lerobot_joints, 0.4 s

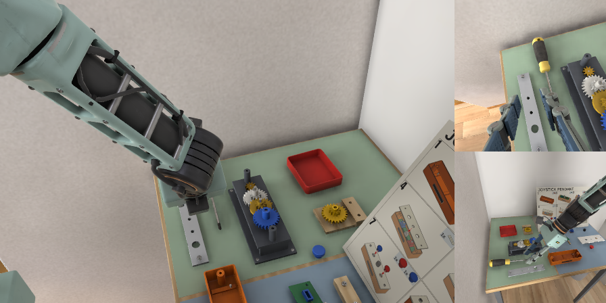R joints -6 22 13 128 59 33 56, 384 276 103, 0 58 -82, 100 1 1, 36. Torso joints 319. Base. Camera 362 -263 652, 14 76 -64, 97 -24 -7
{"j1.pos": -6.1, "j2.pos": 22.3, "j3.pos": 13.3, "j4.pos": 127.6, "j5.pos": 59.2, "j6.pos": 33.5, "j7.pos": 55.6, "grip.pos": 26, "t1.pos": 319.4, "forward.pos": 0.0, "left.pos": 0.0, "turn_left.pos": 0.0}

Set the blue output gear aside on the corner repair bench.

{"j1.pos": -4.5, "j2.pos": 26.3, "j3.pos": 7.6, "j4.pos": 114.4, "j5.pos": 48.8, "j6.pos": 43.6, "j7.pos": 62.7, "grip.pos": 23, "t1.pos": 319.4, "forward.pos": 0.0, "left.pos": 0.0, "turn_left.pos": 0.0}
